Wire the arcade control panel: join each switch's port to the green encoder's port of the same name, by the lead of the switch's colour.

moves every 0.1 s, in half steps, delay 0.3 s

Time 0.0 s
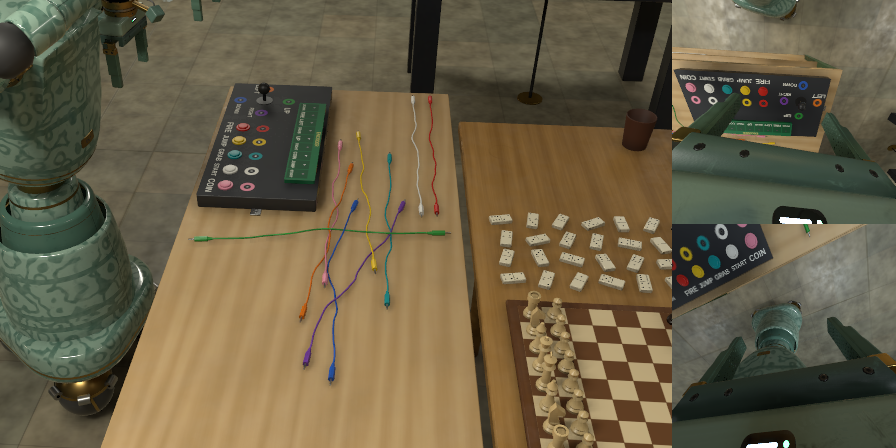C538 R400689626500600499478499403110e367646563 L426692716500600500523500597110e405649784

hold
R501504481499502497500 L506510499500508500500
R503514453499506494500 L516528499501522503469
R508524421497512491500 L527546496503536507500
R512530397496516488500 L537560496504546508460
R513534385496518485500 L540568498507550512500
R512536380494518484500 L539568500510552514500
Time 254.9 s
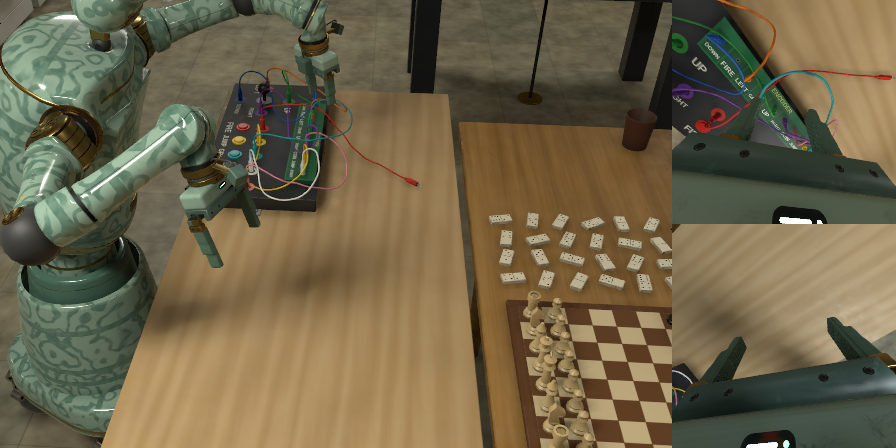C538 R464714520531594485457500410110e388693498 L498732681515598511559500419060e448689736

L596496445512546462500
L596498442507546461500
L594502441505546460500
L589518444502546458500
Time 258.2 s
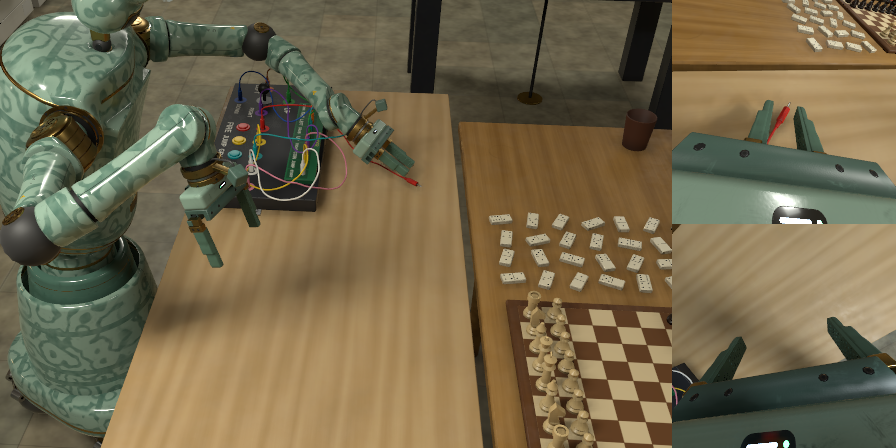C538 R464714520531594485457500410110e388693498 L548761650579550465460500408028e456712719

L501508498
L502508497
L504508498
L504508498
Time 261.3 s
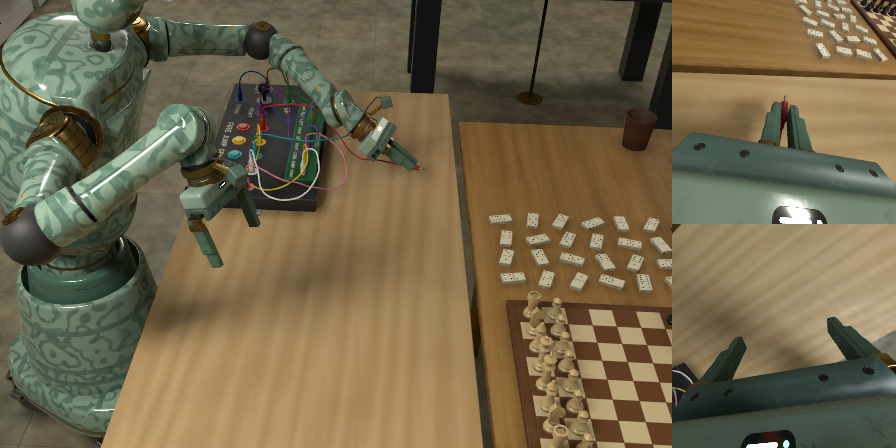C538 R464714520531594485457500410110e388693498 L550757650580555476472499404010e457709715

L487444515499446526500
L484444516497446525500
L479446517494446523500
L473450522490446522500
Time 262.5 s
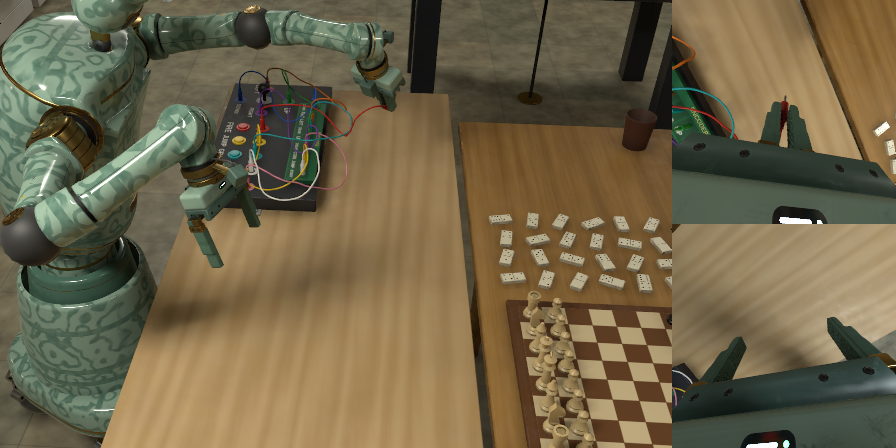C538 R464714520531594485457500410110e388693498 L532727667523591534583500444010e458687686

L450500538476446507500
L451500537475446505500
L452500535475446505500
L454500536474444502500
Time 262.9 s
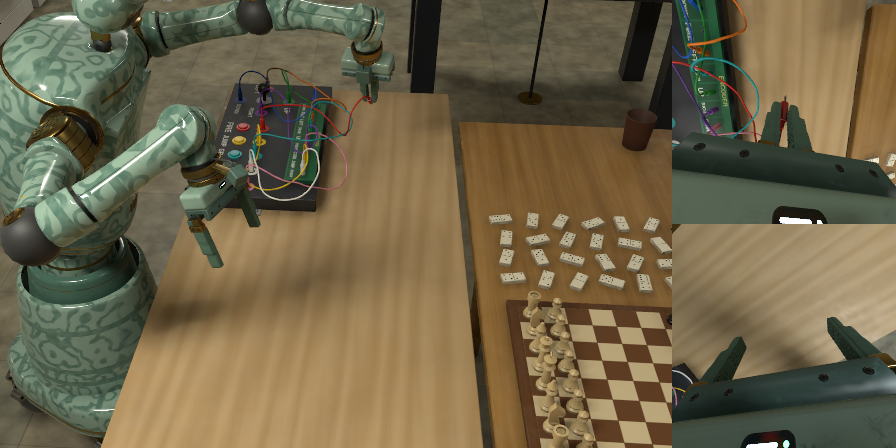C538 R464714520531594485457500410110e388693498 L522727675505597523598499481010e458684701

L455500534475444497500
L456500536475446495500
L458500537476446493500
L459498535477446491500
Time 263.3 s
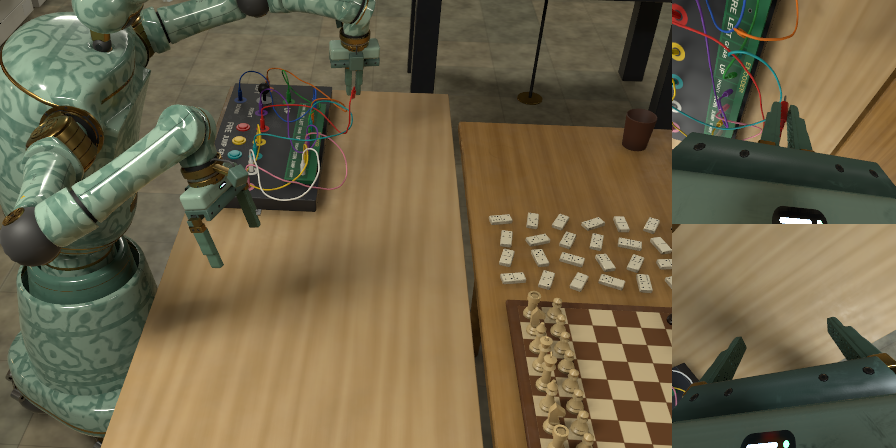C538 R464714520531594485457500410110e388693498 L512727682499600506598499522010e453681721

L459498535478446490500
L461498539480446486500
L463498540481446485500
L462502537482448483500
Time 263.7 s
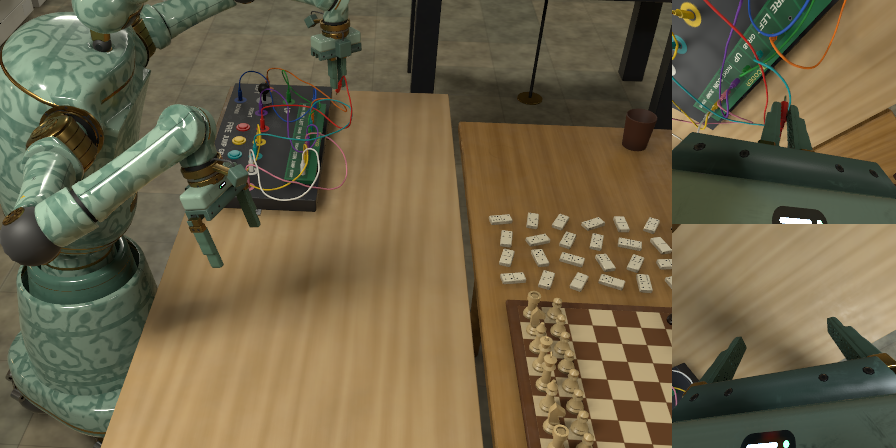C538 R464714520531594485457500410110e388693498 L504727689506599492584499554010e446682736

L464506538486448481500
L466512540487448479500
L470522537490448479500
L475536534493448478500
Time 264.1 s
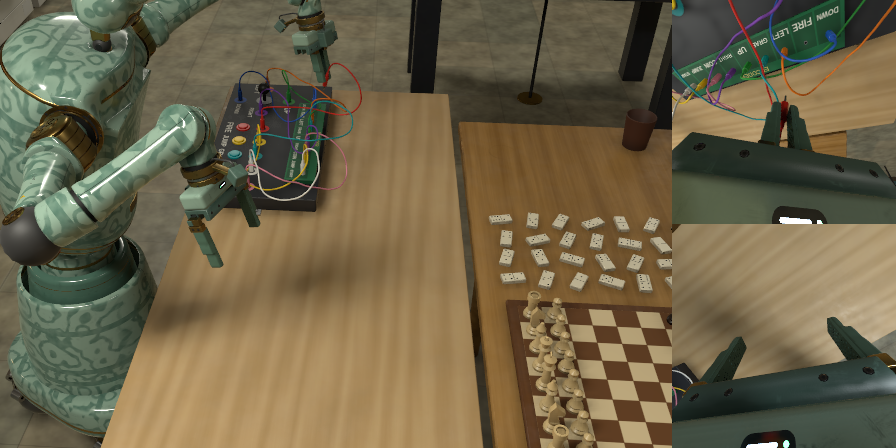C538 R464714520531594485457500410110e388693498 L496728698524596485555500584010e432685753

L481546528495452479500
L486554520496466485500
L489558512498482492500
L493552507501492496500e496514502
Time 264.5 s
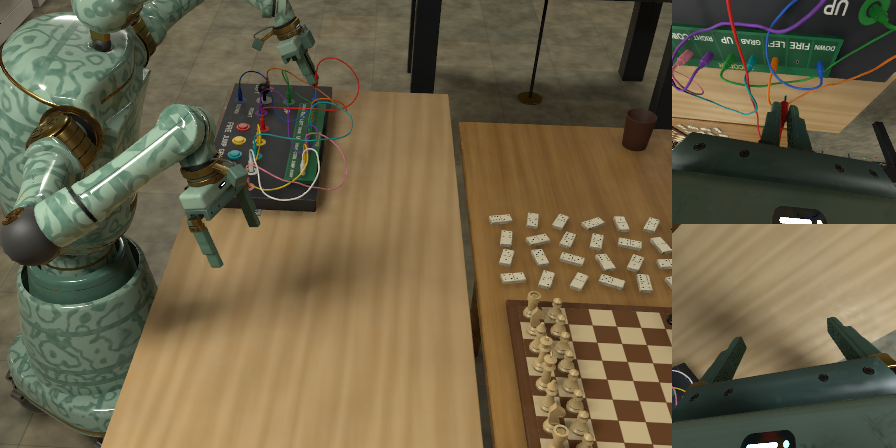C538 R464714520531594485457500410110e388693498 L490734705545589492518499598010e419690763

L495542504e496506502
L499524502
hold
hold
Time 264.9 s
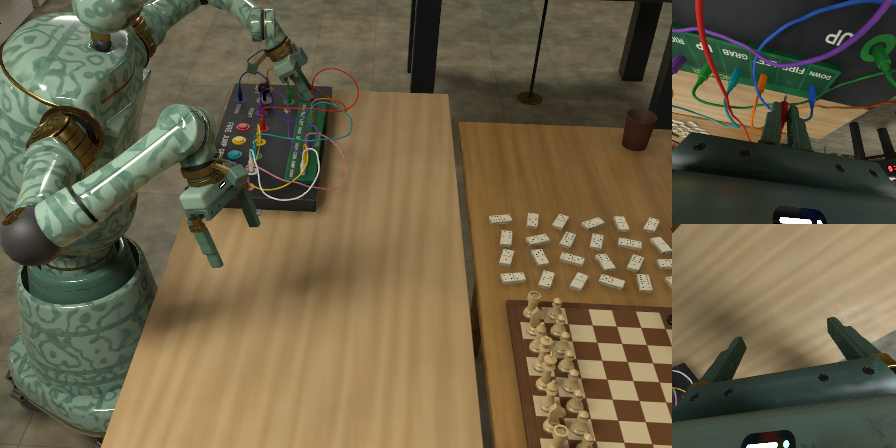C538 R464714520531594485457500410110e388693498 L488746708551586498505500600010e415695766

hold
hold
L499506502
L501514503
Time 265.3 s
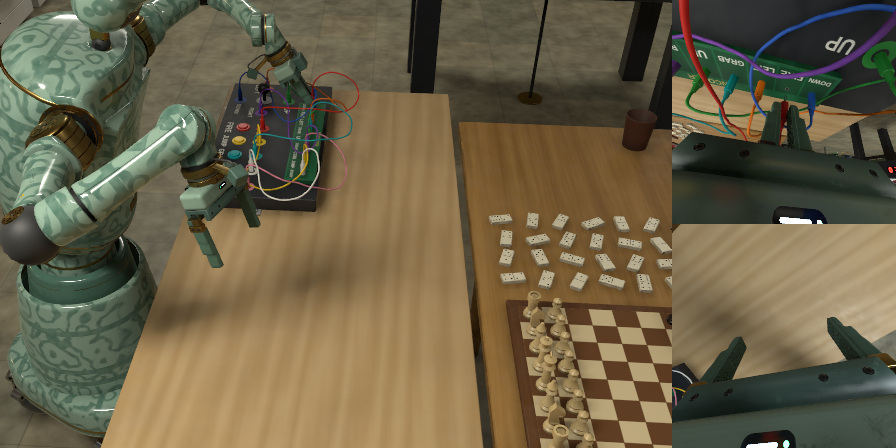C538 R464714520531594485457500410110e388693498 L488748708551586497505500600010e415695766

L502514501
L500510500
L497510501
L497510501
L500508500
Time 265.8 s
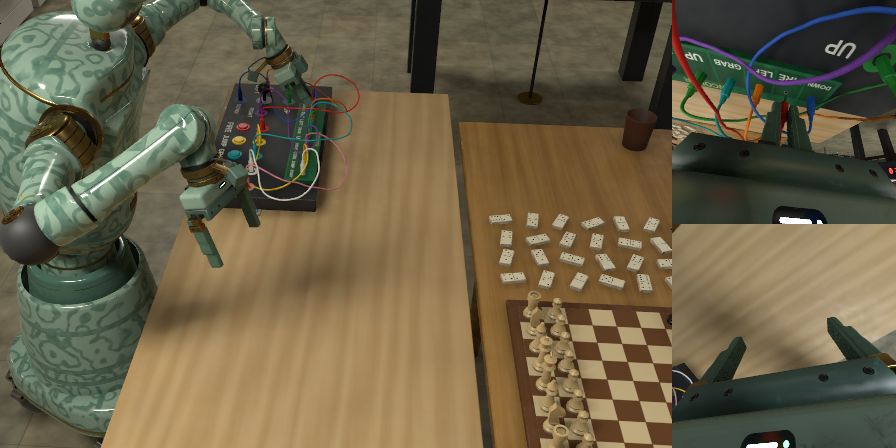C538 R464714520531594485457500410110e388693498 L488750708551586497505500600010e415696766

L500506500
L497504501
hold
hold
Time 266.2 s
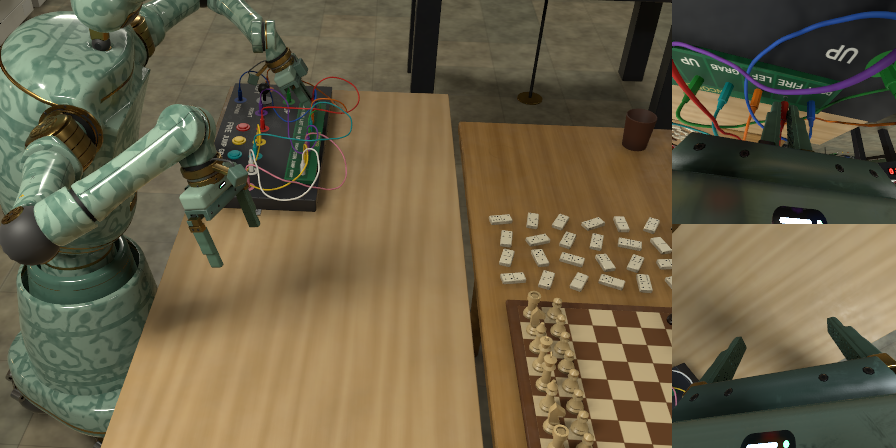C538 R464714520531594485457500410110e388693498 L488752708551586497506500600010e415697766

L497512501
L497520501
L497526501
L497528501
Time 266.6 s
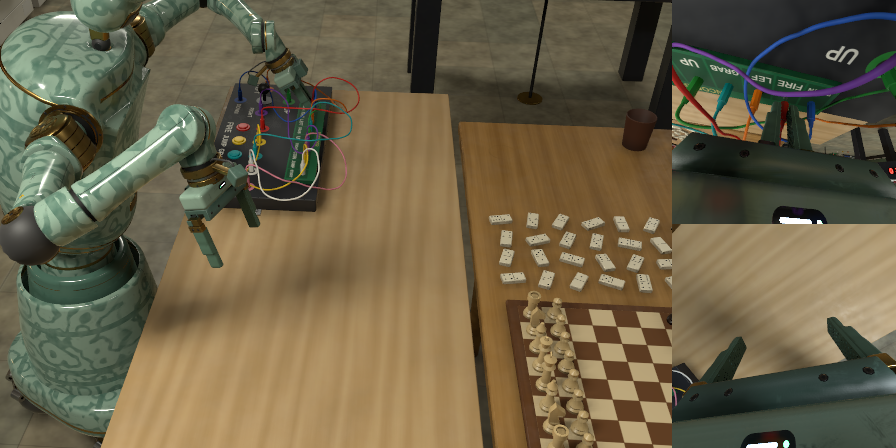C538 R464714520531594485457500410110e388693498 L488753708551586497506500600010e415697766

L497526501
hold
hold
L497508501
